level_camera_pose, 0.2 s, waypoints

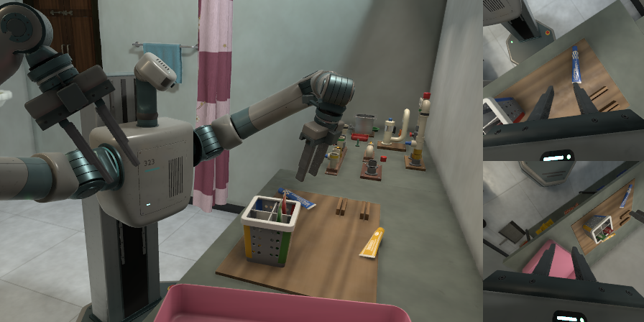R -206 217 620, 48 87 9, 75 -47 47, 42. L 202 348 1003, -16 95 25, 72 -6 69, 50. Base. Camera 486, 1 30 95, 100 -4 0
R448554405548587509575453547042 L550587501484595525572494569050 B500500500

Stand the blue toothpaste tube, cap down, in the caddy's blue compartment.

L555593510470587539576498565050
